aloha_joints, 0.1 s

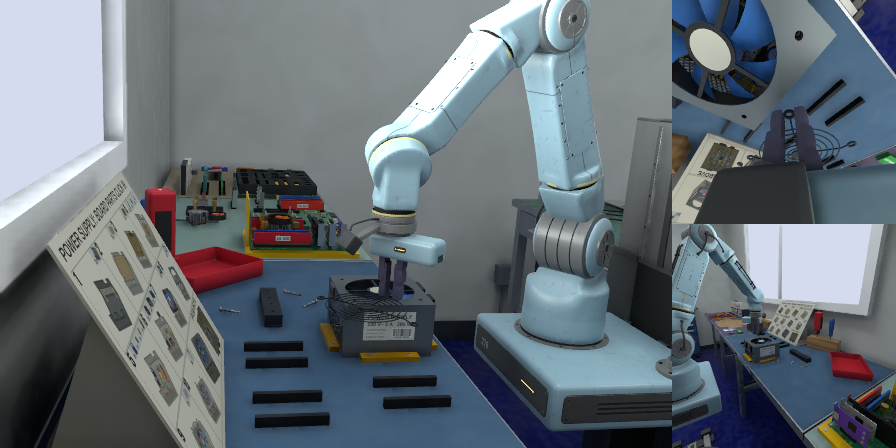R joints -35 20 -15 119 -5 49 134, 441 159 112, 0 0 -100, -75 66 0, 11. Torso joints 459. Base. Camera 693 1067 411, -18 -96 -21, -98 17 6
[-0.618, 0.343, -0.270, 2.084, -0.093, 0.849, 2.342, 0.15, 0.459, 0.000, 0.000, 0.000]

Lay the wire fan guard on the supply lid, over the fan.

[-0.554, 0.273, -0.303, 2.192, -0.089, 0.804, 2.283, 0.00, 0.459, 0.000, 0.000, 0.000]
